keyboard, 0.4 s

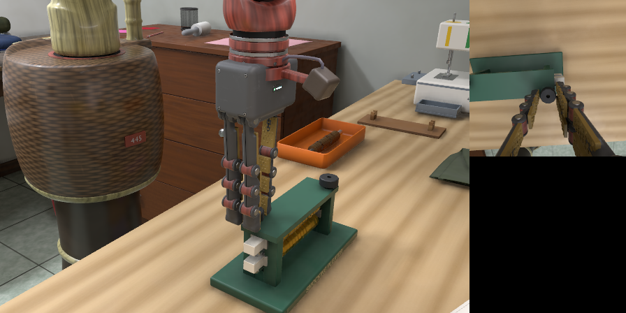R 25 267 498, 0 100 1, -61 0 -79, 30. Camera 383, 0 38 93, 100 -1 0

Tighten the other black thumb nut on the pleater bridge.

> r1 q48 z5
